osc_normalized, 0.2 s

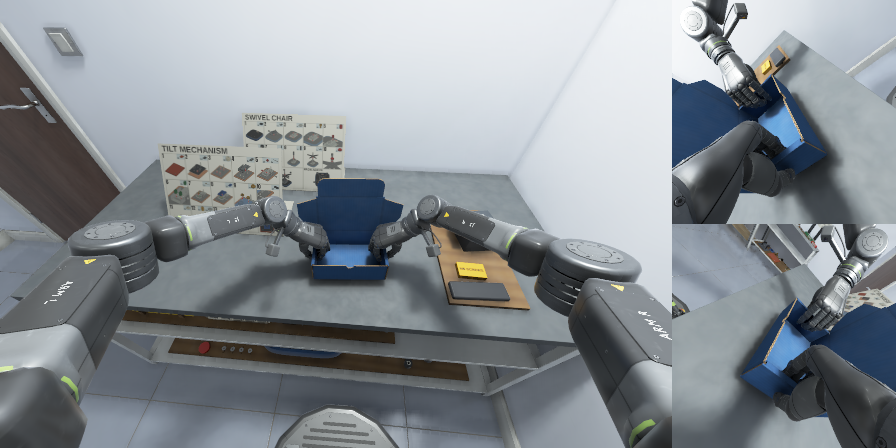R 559 -111 814, 8 1 -100, -3 100 1, 5, tips 15 36 124, 22 55 126, 4 57 124, -13 57 122, -27 57 109. L 546 96 815, 8 0 -100, -9 100 0, 5, tips 15 -36 124, 21 -55 126, 4 -56 125, -13 -57 122, -27 -57 110. Base. Head 4 45. Camera 88 2 1440, 69 5 -72, 6 -100 0

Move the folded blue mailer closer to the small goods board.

[-0.018, 0.008, 0.013, -0.002, -0.005, 0.000, 1.00, 0.000, 0.000, 0.000, 0.000, 0.000, 0.000, 0.000, 0.000, 0.000, 0.000, 0.000, 0.000, 0.000, 0.000, 0.000, -0.018, 0.008, 0.011, -0.001, -0.005, 0.000, 1.00, 0.000, 0.000, 0.000, 0.000, 0.000, 0.000, 0.000, 0.000, 0.000, 0.000, 0.000, 0.000, 0.000, 0.000, 0.000, -0.011, 0.006, -0.001, 0.000, 0.000]
